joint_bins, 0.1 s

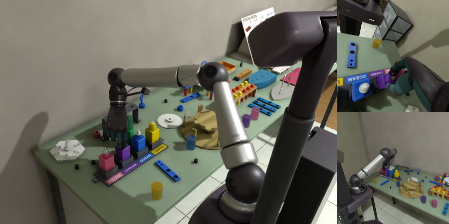R joints 30 57 59 70 -13 92 -114, 532 69 110, 0 0 -100, -73 69 0, 25, tips 15 24 125, 24 64 126, 6 65 125, -10 40 66, -21 39 60. Torso joints 606. Base. Camera -188 667 880, 53 -63 -56, -74 -67 5

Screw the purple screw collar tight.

136 121 126 139 137 108 146 18 129 134 125 128 125 126 128 124 126 128 128 128 128 128 128 128 128 128 128
